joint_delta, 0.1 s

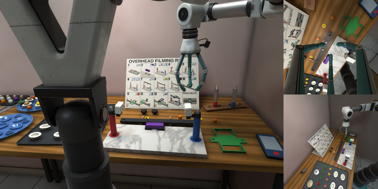R joints 63 72 -69 115 -102 92 45, 395 -315 994, -2 -5 -100, -100 5 2, 48, tips 0 -30 200, 26 15 200, -26 15 199. Torso joints 472. Base. Camera -368 -224 1253, 92 15 -35, 14 -99 -5

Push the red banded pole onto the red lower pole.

R517461503381497494417501t500500500i500500500m500499500 B500500500
